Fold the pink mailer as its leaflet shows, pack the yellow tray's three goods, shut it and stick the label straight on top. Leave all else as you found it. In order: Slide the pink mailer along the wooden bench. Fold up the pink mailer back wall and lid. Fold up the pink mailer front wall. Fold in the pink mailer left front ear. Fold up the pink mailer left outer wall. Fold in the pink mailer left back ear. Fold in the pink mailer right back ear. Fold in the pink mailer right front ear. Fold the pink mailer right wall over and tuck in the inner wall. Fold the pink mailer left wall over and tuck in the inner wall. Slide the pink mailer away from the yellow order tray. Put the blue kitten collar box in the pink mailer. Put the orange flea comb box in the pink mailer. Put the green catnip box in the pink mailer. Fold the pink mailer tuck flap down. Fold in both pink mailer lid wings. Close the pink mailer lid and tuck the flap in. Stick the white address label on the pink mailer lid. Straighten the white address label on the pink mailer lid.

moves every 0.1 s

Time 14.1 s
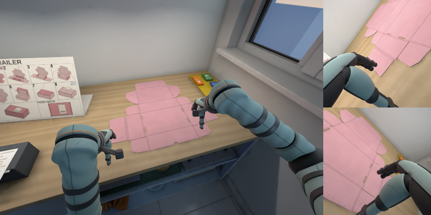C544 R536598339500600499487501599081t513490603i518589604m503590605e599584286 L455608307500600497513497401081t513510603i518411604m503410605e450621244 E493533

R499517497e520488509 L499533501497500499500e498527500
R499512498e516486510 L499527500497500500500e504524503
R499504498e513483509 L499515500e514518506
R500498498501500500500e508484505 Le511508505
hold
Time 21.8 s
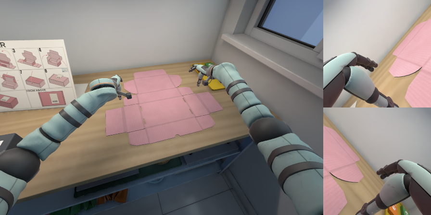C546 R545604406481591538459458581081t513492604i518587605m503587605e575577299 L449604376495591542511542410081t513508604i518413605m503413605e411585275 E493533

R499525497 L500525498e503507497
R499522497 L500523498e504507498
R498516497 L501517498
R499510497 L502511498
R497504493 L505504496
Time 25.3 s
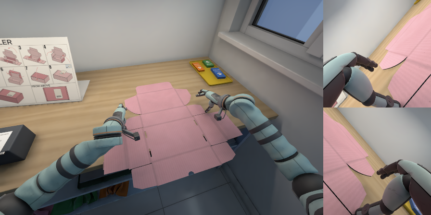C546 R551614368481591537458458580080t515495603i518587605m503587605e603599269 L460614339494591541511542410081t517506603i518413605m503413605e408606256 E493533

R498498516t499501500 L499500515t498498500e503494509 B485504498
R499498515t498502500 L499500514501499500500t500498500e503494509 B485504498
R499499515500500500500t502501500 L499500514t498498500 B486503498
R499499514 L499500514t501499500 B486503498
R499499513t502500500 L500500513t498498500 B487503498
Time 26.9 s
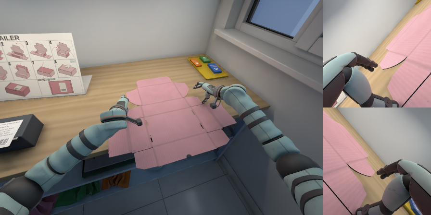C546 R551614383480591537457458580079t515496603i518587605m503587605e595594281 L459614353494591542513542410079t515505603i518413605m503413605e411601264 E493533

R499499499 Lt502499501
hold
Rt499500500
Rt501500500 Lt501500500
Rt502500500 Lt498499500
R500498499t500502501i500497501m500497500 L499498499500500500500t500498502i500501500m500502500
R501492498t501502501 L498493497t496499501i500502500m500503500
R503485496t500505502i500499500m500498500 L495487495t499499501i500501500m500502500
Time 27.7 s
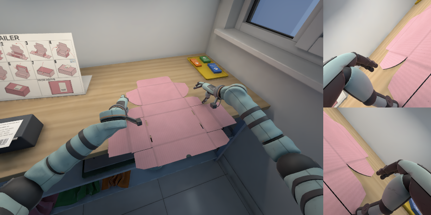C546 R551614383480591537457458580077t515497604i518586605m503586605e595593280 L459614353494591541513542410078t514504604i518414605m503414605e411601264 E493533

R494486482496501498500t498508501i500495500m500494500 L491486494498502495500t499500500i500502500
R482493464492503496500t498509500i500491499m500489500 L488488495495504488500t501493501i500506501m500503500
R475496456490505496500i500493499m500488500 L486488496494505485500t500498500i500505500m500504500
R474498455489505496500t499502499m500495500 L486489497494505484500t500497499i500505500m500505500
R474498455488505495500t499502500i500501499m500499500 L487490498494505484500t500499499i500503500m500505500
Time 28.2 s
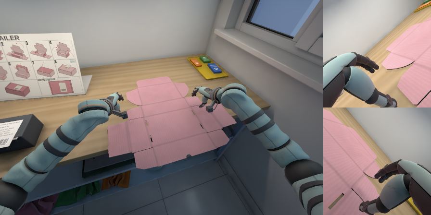C546 R543610365488596525460472587055t513506604i518575606m504574605e600594276 L454607351516593533514531406068t513500605i518420605m504419605e403598261 E493533

R474499455488504495500t500511500i500497501m500496500 L487490498493505484500t500498499i500504500m500505500
R474498455488504496500t500501500i500496500m500497500 L488490498493505484500t500496500i500504500m500505500
R474498455488505496500t500506500i500495500 L488492499494505485500t500494500m500502500
R476502459489504496500t500495500i500498499 L489495501495505485500t500483500i500510500m500505500
R479506464491503496500e487506506 L491497503496506484500t500497500i500503500
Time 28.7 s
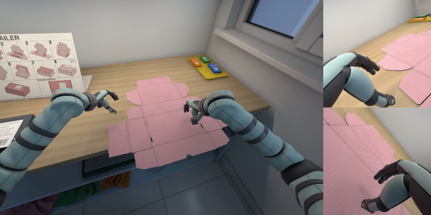C546 R530611341498600506467494594047t513511605i518571605m504571605e597595278 L449603350546587519512516402055t513493605i518427606m504424605e395594258 E493533

R487513476494502497500e489509500 L493500505497506483500t500498500i500504500m500505500
R495519490 L495503507497505483500t500501500i500503500m500505500
R499517497 L497504508497505484500t500498500i500504500m500505500
R500513499499500500500 L497506508497505484500i500501500m500501500
R500507499 L497507509498505484500t501486498i500508499m500504499
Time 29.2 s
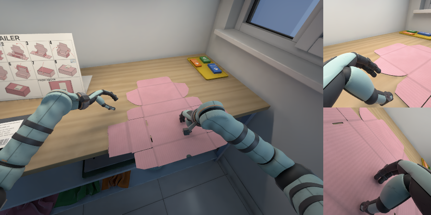C546 R527618335500600500469500595052t513507605i518571605m503571605e594599277 L447605354573568508504507400044t513488605i518433606m504432605e396596258 E493533

L497508510498505484500t500498500i500504500m500504500
Rm500500501 L499505508499503489500t500492499i500507499m500504500
R501507500 Lt499503500i500499500m500503500
R501507499i501500501 L501498500i500499500
Rm500501501 Lt500501500i500500501m500501500
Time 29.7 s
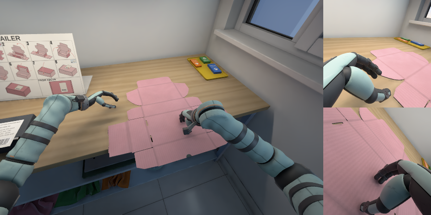C546 R527618335500600500469500595052t512507604i517571605m503571605e594599277 L446607357583556504501506400034t513483604i518437605m504436605e401597261 E493533

Ri501501501 Li500501500
Lt501491499i500506499m500502500
Rm500501501 Lt500499501i500501500
Lt500494499i500505499m500502499
Ri501501500 Lt499502501i500499501m500500501
Rt501500500m501502501 Lt500499500i500501500m500500501
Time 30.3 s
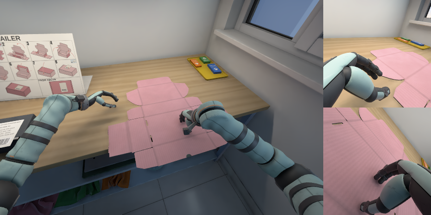C546 R527618335500600501469499595052t512507604i518571606m503571605e595599277 L446607358583556504501506400027t513479604i518441605m504438605e401597261 E493533

Lt501490498i500506499m500504500
Lt500499500i500503500m500504500
Rm500502501 Lt500499501m500505500
L500499500t500498500i500502500m500502500
Lt499502501i500500501
Lt500498499i500502499m500502499
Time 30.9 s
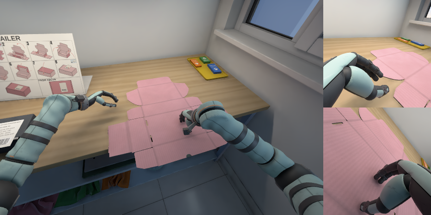C546 R527618335500600501469499595052t513507604i518571606m504571605e594599277 L446607357583556504501506400019t513475604i518445605m504443605e401597261 E493533

Lt500491497i500507498m500505498
Lt500499500i500502500m500504500
Lt500495499i500503500m500501500
Ri500501499 Lt501489497i500507498m500502500
Rm500503501 Lt500503501i500499500m500499500
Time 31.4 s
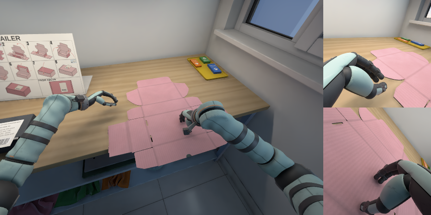C546 R527618335500600501469499595052t513507604i518572605m504571605e595599277 L446607357583556504501506400004t513466602i518452604m504447604e400597261 E493533

Rt501499501 Lt499505502i500498501m500500501
Lt499507503m500499501
Ri500500501 Lt500496499i500503500m500502500
Lt500499500i500501500m500503500
Lt501493498i500504499m500503499
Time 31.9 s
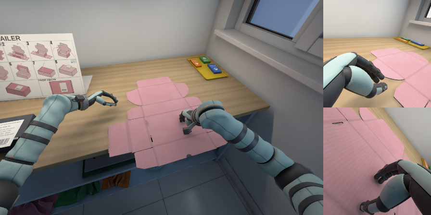C546 R527618335500600500469500595052t513507605i518572605m503571605e594599277 L446607357583556504501506400008t513470604i518451605m504448605e401597261 E493533

Rt501500500i500498500m500501501 Lt500502501i500499501m500500501
Rt500505500i500495500m500498500 Lt500501500i500499500m499500500
Rt501510499i500491500m500496500 Lt501492497i500506498m500504499
Rt501512499i500490500 Lt500500501i500502500m500504500
Rt501511499i500492500 Lt500494498i500505499m500502499
Rt501508500i500494500m500498500 Lt501488495i499508497m500504498
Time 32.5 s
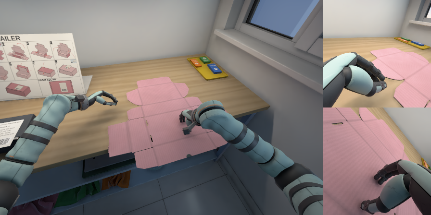C546 R527618335500600500469500595048t513510604i518571605m503569605e594599277 L446607357583556504501506400000t513466603i518454604m503452605e401597261 E493533

Rt500505500i500496500m501500500 Lt499503501i500498501m500500501
Rt500502500i500497500m500501500 Lm500500501
Rt500501500i500498500
Rt501500500
Rt500499500i500499500
Rm500502500
hold
Rt500498500
L501499500
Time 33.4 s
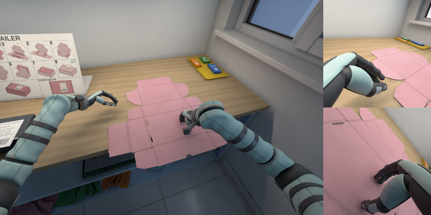C546 R527618335500600500469500595048t512510604i518571605m504570605e595599277 L446607357583556504501506400005t512469604i518452606m503452605e401597261 E493533

L502499500
hold
hold
hold
R501507498505500501500
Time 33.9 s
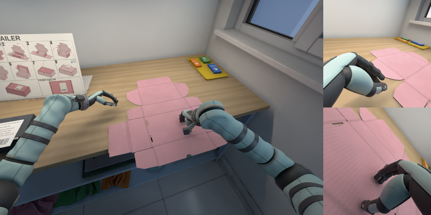C546 R527618335499600502469498595048t512510604i518571605m504570605e595599277 L447607357583556504501506400005t512469604i518452606m503452605e401597261 E493533

R502506497510500503500
R502506497512500504500 L501499500
R502505497512500504500
R502505497512499503500
R502505497513500503500 L502500501500500499500
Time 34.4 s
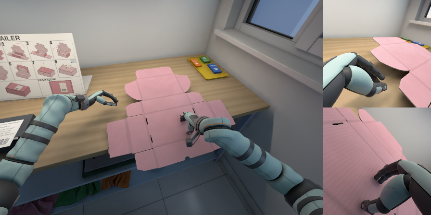C546 R527618334492597524469475592049t513510604i518571605m504571605e599604268 L447607357583556504501506400005t512469604i518452606m503452605e401597261 E493533

R502504498513500504500 L512506507500502496500
R502504498512500504500 L522512513501505493500
R502504499507500502500 L528512515502507492500
L531508514503507493500
R500503501501500500500 L532504513503505495500
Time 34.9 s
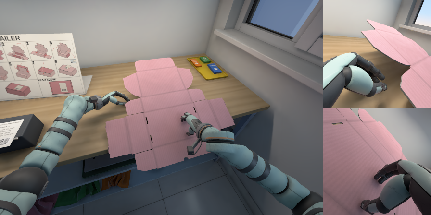C546 R527618334488592536471462588049t513510604i518571605m504571605e601607260 L460612364589545496491510401005t512469604i518452606m503452605e414598269 E493533

L533503513502504496500
L533502512501504496500
R501503501499500499500 L530500511501503497500
R500504502495500498500 L519499508
R500504503491500497500 L506498504
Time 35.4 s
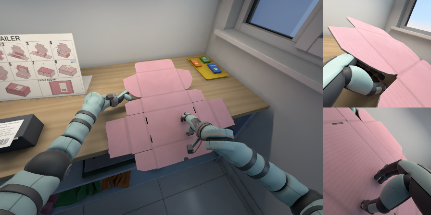C546 R527618334488593534470464589049t513510604i518571605m504571605e600606262 L474612370591540492486512402005t512469604i518452606m503452605e428591279 E493533

R499505503488500496500 L500497502
R499506503488500495500 L499497502
R500506503488500495500 L499497502
R500507503487500496500 L500497502
R500508503486500496500 L500497502
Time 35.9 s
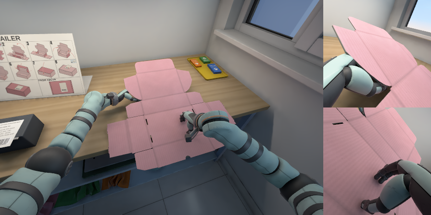C546 R527618335496599511468488594049t513510604i518571605m503571604e597603271 L474612372591540492486512402005t512469604i518452606m503452605e429589280 E493533

R500509502486500495500 L500496502
R500509502486500495500 L501496502
R500510502487500495500 L501494501t501500500
R501510500491500496500i500500501 L504483495499502503500t502500500
Rt500498500i500501501m500501501 L508473487498504506500t503499500
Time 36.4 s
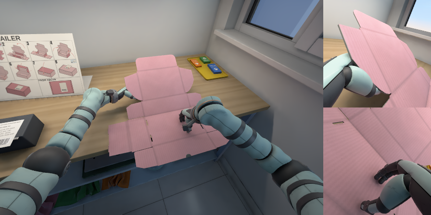C546 R527618336501600495469505595050t513508604i517571605m503571604e593598279 L475607371590542490484511402005t510470604i518452606m503452605e428589280 E493533

Ri500501501m500501501 L511472479497504509500t504500500
L513476474497503511500t505500500
Rm500501501 L515482470498502512500
L516488468498501513500t505500501
Ri501501501m501501502 L515494468498501512500t505501501
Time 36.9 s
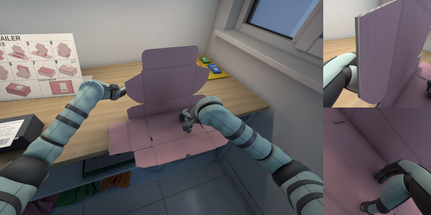C546 R527618336501600495469505595052t513507604i517572605m503572604e593598279 L482598355578561486480503402003t512467604i518452606m503452605e415592274 E493533

L515499468498501510500e482498494
L515506469499500507500t503504501e487503491
Rm500501502 L514513471
L512519474t501505501
L510521478t500505501
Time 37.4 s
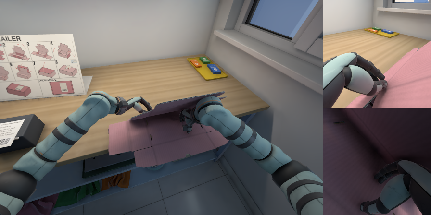C546 R527618336502600496469505595052t513507604i518572605m504572605e593599279 L488603341573567486480501402002t516466604i518452606m503452605e408596268 E493533

L508515487t499506502
Ri501500501 Lt496513504
Lt495516505
Lt494518505
Lt492520505
Lt491522505m500499501
Lt490524505
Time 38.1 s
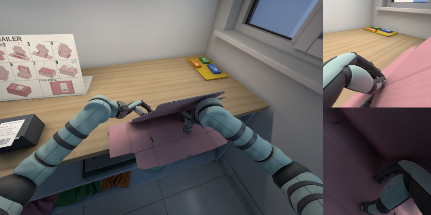C546 R527618336501600497469503595052t513507604i518571605m503572605e593599279 L489605338574566485480501402000t518460602i518450606m504452605e408598266 E493533

L503505501t489526505m500499501
Ri501501501 L499496512t488527505
L494487524500500502500t487528504
Rm500502502 L487486531500497503500t489523501
L481491533500494504500m500501500
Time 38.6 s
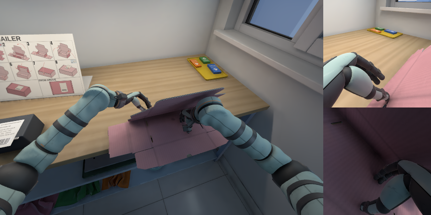C546 R527618336501600496469504595051t513507604i518570606m504570605e593599279 L486601347572568486481500402020t507484607i518451606m504451606e409593271 E493533

Ri500503500 L475500529501491506500t498504500
R501512499 L471508523502490508500t501497500
Ri500504500m500504501 L470514514501490510500t504491500
L471518506501490512500t505488499
L474520499501490513500t506488499
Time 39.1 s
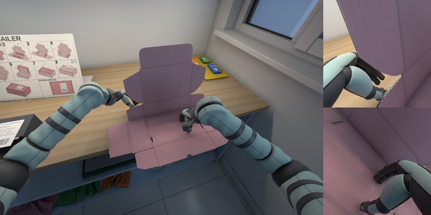C546 R527618336502600495468505595051t513507604i518570606m504571605e593598279 L469608356559580500500500400015t508479606i518451606m504452606e406590272 E493533

Ri500504500m500505501 L478519495500491512500t505489498
Ri500504500 L486512497499495508500t504491498
Ri500504500 Lt503493498
Ri500504500m500505502 Lt501497500
Ri500505500 L501500501500500500500
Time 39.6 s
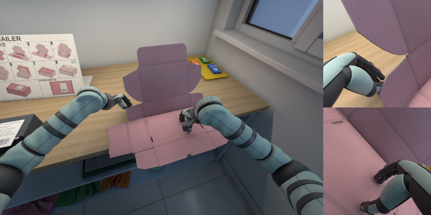C546 R527618336502600495468505595051t513507604i518571605m504571605e593599280 L463613355552586503507500400004t513468604i518451606m504452606e403590269 E493533

hold
Lt500501500
L501499498
L504498487501501502500t500502500
Rm500506502 L507496477503502503500
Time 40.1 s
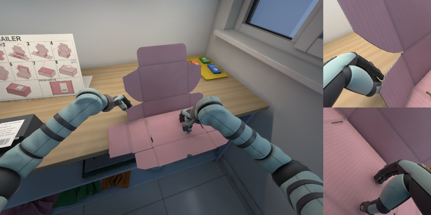C546 R527618336502600495468505595051t513507604i518571605m503571605e593598280 L464612351550587505506502400004t513469604i518451606m504452606e402591268 E493533

L510495474505506504500
Ri500506500 L511495477508511504500
L511496481509513504500
Rm500506502 L511497484509513505500
Ri500506501 L511498488510512505500t500501501
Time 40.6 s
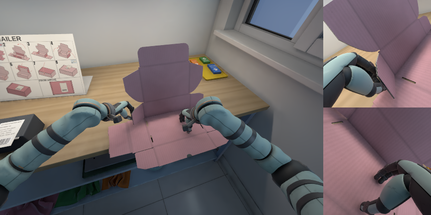C546 R527618336502600495468505595052t513507604i518571605m503571605e593599280 L470610340543590510485518403005t513469604i518451606m504452606e397593262 E493533

L512499490510512505500
Rm500507502 L512499492509512506500t500501500
Ri501506500 L512499493509512506500t500500499
L512499494510512505500t500499499i500501499
Ri501506500 L513499495510512505500
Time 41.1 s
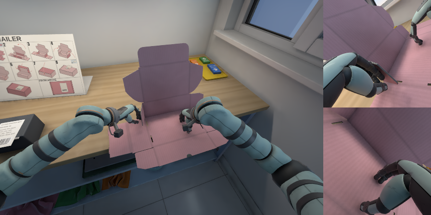C546 R527618336502600495468505595052t513507604i518571606m504572605e593599280 L476609336537591518461533414005t513470604i517452605m504452606e396594261 E493533

L515500497510512505500
L517501498511512505500
Ri501507500 L519502501510510505500
L521503504508509505500
L525504510506507506500i501499501
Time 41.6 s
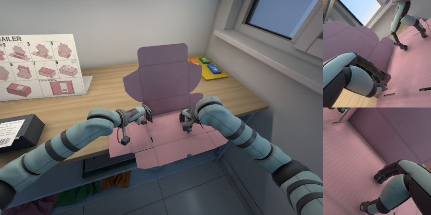C546 R527618336502600495469505595052t513507604i518571606m504572605e593599280 L485610336532591527443542429005t513470604i518452605m504452606e400594264 E493533

Ri501507499 L527506513504504506500i500499501
L518504509502502504500
L506501504m500499500
Ri500507500m499507502
Ri500507500 Lm500498499
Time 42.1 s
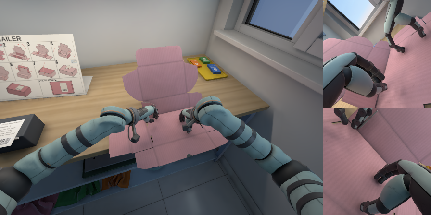C546 R527618336502600495468505595052t513507604i518571605m504572605e593599280 L492612339528591530437541434005t513470604i518451606m504452605e406594269 E493533

hold
Rm499507502
L500500501500500500500
L498500500m500499501
L487498494497497497500
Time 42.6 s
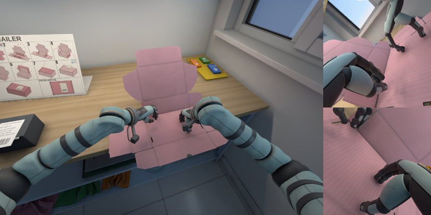C546 R527618336502600495468505595052t513507604i518571605m503572605e593599280 L491612339528591530437541434006t513470604i518451606m504451604e406594269 E493533

L475497489495493495500m500500501
L471498491493491495500
Ri501507500 L474499496492491496500
Rm500508502 L477496502492493497500m500501500
L477492507494494498500
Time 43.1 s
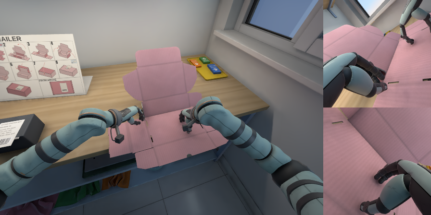C546 R527618336502600495468505595052t513507604i518572605m503572605e593599280 L476610336532592522452536420006t513470604i518451606m504451605e397594262 E493533

L482482511e491487504
R501510500 L488472510499499501500t500503501i500498500m500498500e494483509
R501505501 L500466495503499505500
R501497502 L512465478508498508500t500503500i500497500m500497500
R501490502 L519474469510497507500t500504500i500496500m500496500
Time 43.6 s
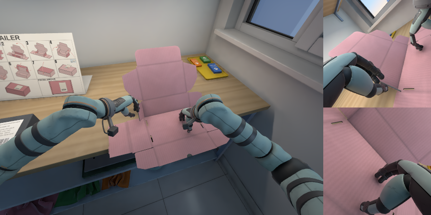C546 R527616335503600493468508595057t513507604i518578605m503577607e593597279 L475594331524592529453538420011t512472605i518449606m504449605e393586263 E493533

R501486501498499500500t500497500i499500500m499508501 L521485465510497504500t500501500i500499500m500498500
R501488501499493500500i499497500m500499499 L523498461510498499500t500505500i500496500m500495500
R500493502500486500500t500495500i499499500 L524509459509498496500t500502500i500498500m500498500
R500497503501483501500 L525514459509497495500t500506500i500494500m500494500
R501498504501482502500t500496500i500502500m500500499 L526515460510497494500t500501500i500498500m500499500
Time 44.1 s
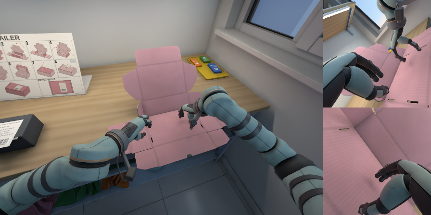C546 R527613337503600493449507586062t513502604i517577605m503577606e594594281 L488596311525584548460554426021t512477605i518444606m503444605e401601257 E493533

R501498504500482501500t500496500i500503500m500502499 L526515462510498494500t500506500i500494500m500494500
R501498504500483501500t500498500i500502500 L526516465510498494500t500501500i500499500m500499500e521531469
R500498504501483501500t500496500i500504500m500504500 L527519471510498494500t500507500i500494500m500494500e519524472
R500498504501483501500t500498500i500502500m500502500 L529522478510498495500t500501500i500499500m500499500e519520476
R500498504501483501500t500494500i500505500m500505500 L532526485510499495500t501507500i500494500m500494500e519515481
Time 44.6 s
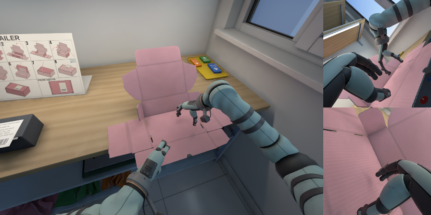C546 R527612340503600495424506564070t513498604i518581605m503581605e595593282 L505606296531570564469571437030t512482605i518439606m503439605e414618241 E493533

R500499504500482501500t500498500i500501500m500502500 L534528491510500495500t501501500i500499500m500499500e519512486
R500498504500482501500t500496500i500504500m500504500 L534530494511500495500t500506500i500494500m500494500e521510490
R500498504501483501500 L532529496510500495500t500501500i500499500m500499500e522508493
R500498504501483501500 L519517497506501497500t500506500i500494500m500494500e514504497
R500497503501483501500 Lt500506500i500494500m500495500
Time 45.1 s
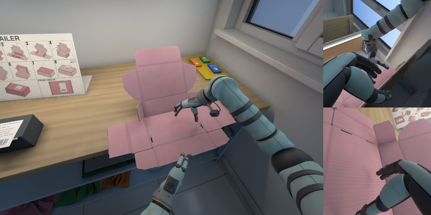C546 R527612343503600497408503538080t512493604i518586605m503585605e592592284 L519619294536557574475582448039t513486605i518435606m503434605e425624235 E493533

R500498503501483501500 L499499500m500495500
R500498504501483501500
R500498504500483501500
R500497504500483501500
R500497504501483501500
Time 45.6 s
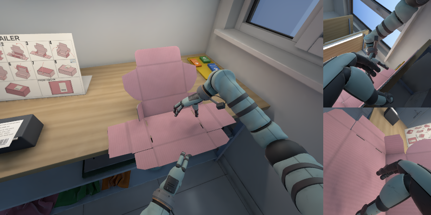C546 R528611346500600499400501502080t512493604i518586605m503585605e588588289 L519619294536557573475582449050t512492605i518429606m503430605e425624235 E493533

R500499503501483501500
R500505502501487500500
R500512501501492500500
R500515500500496500500
R500516499e492510498
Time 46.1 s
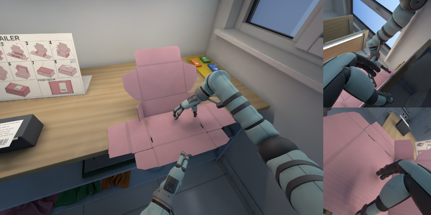C546 R528616347500600500401500484080t512493604i518586605m503585605e584588291 L519619294536557573475582449050t512492605i518429606m503430605e425624235 E493533

R499514499
R499510499
R500509499m500501501
hold
Rm501502502
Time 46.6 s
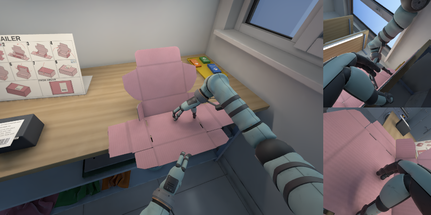C546 R528619348498600500401498485080t512492604i518586605m503584604e582591291 L519619294536557573475582449050t512492605i518429606m503430605e425624236 E493533

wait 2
Rm500503502
Rt501502500
Rm500504502 L499499500
R500509499
Rt501502501m500504502
hold
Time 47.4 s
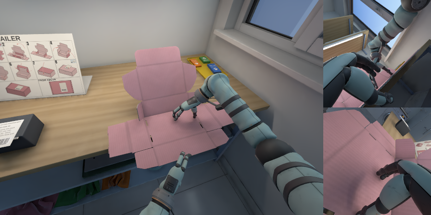C546 R528618348498600500401498485080t513492604i518586605m504585605e582591291 L519619294536557573475582449050t512492605i518429606m503430605e424624236 E493533

Rt501503501m500505502
L498499506
L497499516
L497499524
Rt501503500m500505502 L497499525e499493516
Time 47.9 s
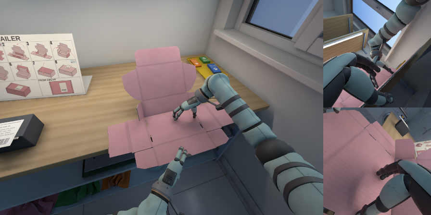C546 R528618348497600500401497485080t513493604i518586605m504585605e582591291 L518619299536557573474582449050t512492605i518429606m503430605e424623240 E493533

Rm500506501 L497492518499499500500t500499500i500499500e500494514
L498478507499498500500t501493500i500503500m500502500e504497509
Rt501504500 L498469503497496501500t500500499i500501500e510500506
L497469508494494503500i500504500m500505500e517500507
L496472514491492504500t499497500i500501500m500501500e523500508
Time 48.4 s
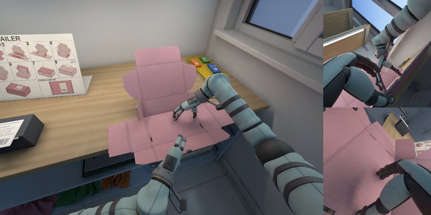C546 R528618348497600500401497485079t513494604i518586605m503586605e582591291 L517609306531562572476578443051t513494604i518431606m503432606e428621245 E493533

L495477518488491504500t500480499i500510499m500505499e529499508
Rt501504501 L493482522487490504500t502466494i499518497m500508498e532498508
L492486526487490505500t503459489i499522495m500511497e533496509
L491491530487489504500t499500500i500495501m500498501e533494510
L489497532487489503500t497514502i501487502e528491513
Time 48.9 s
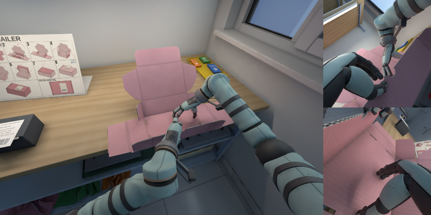C546 R528619348497600500401498485079t513494603i518586605m503586605e582591291 L514601317515578560482562424011t516469601i517450603m503441603e445619250 E493533

L489505532490489502500t496523504m500493502e514488519
Rt501503501m501504501 L488514532493489501500t496517501e503489518
L490514524496492501500t496510500
L494507511
L497502503501499500500t496501500
